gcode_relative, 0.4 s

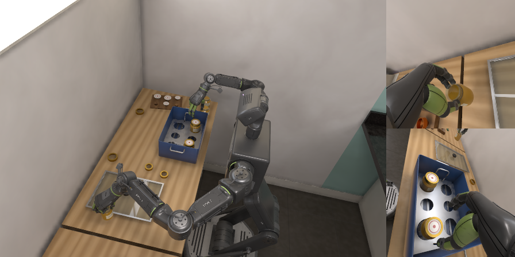R 335 -393 187, -1 0 -100, 51 86 0, 75, tips 15 2 124, 24 92 125, 7 92 125, -10 40 66, -22 40 59. L 600 367 155, -1 0 -100, -87 -49 1, 33, tips 15 -23 124, 25 -71 125, 7 -70 125, -9 -41 57, -21 -41 52. Base. Camera 166 1019 1348, 9 -73 -68, -97 -21 9

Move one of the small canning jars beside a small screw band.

T1 G91 G1 X-0.3 Y3.9 Z1.5 A-0.2 B0.0 C0.0 S74.6
T2 G91 G1 X-0.1 Y4.1 Z-0.8 A-0.2 B0.0 C0.0 S18.0
T2 M100 (ring) -0.9 -0.7 -0.7
M100 (base) 1.1 -9.7 0.0
